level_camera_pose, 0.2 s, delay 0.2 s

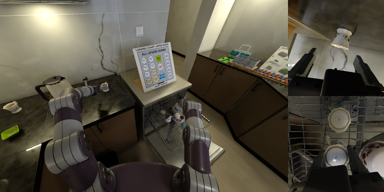R 251 809 573, -33 94 12, 74 18 64, 54. L -377 513 652, 16 48 86, -99 13 10, 94. Base. Head 0 43. Camera 1464, 0 68 73, 100 0 0
R563702393467594512574518564054 L406628413516548586401513510094 B500500500 E500500

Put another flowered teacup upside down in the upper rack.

R563707393467594512574518564044 L403633423511548587401501513094
